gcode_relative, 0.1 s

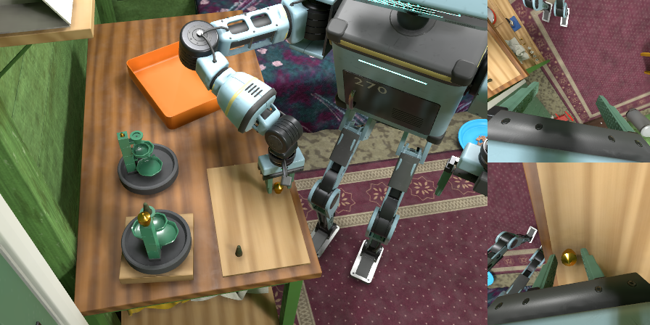R 401 -160 834, 0 0 -100, 75 -66 0, 46. L 440 263 1124, 0 0 -100, 0 100 0, 110. Base. Camera 1113 160 1880, -54 -33 -77, -52 85 0

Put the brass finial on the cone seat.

T1 G91 G1 X0.0 Y0.0 Z0.0 A0.0 B0.0 C0.0 S17.3
